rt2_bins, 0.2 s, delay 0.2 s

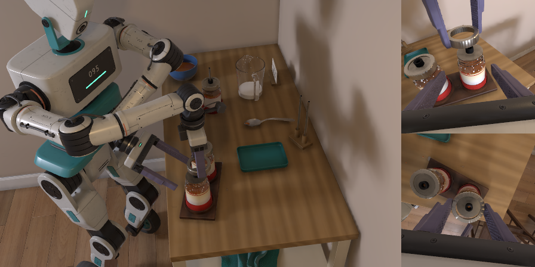R 531 -44 187, 1 0 -100, 65 -76 0, 71. L 462 -57 129, 85 16 -50, 18 -98 0, 104. Base. Camera 1051 -820 1163, -40 62 -67, 87 48 -8

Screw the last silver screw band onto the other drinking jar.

0 128 128 128 128 128 128 133 132 126 125 128 128 128 47 128 128 128
